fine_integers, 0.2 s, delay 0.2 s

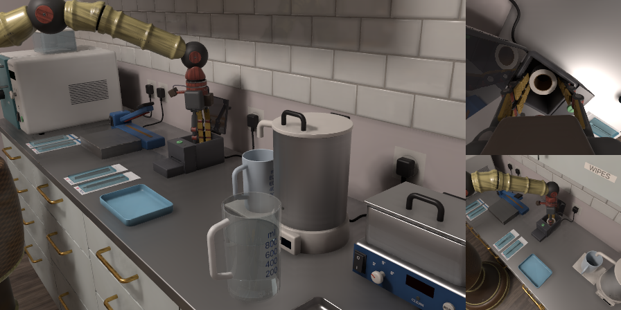R 242 -741 65, 0 -1 -100, -99 13 0, 68. Camera -1098 -1046 519, 93 14 -34, 14 -99 -4
24203,-74101,6460,20674,-23590,156,6792

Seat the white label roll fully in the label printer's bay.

24287,-74051,11216,20842,-23343,203,2800
